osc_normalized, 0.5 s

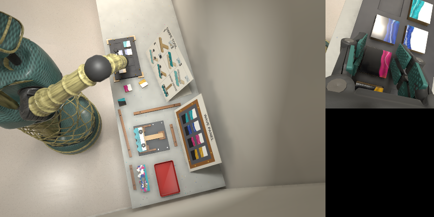R 579 137 45, -1 59 -81, 100 0 -1, 55. Base. Camera 552 -790 1601, 14 30 -94, 97 -24 7

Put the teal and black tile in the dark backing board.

[-0.047, -0.294, 0.242, 0.008, 0.009, 0.013, -0.25, 0.000, 0.000, 0.000]
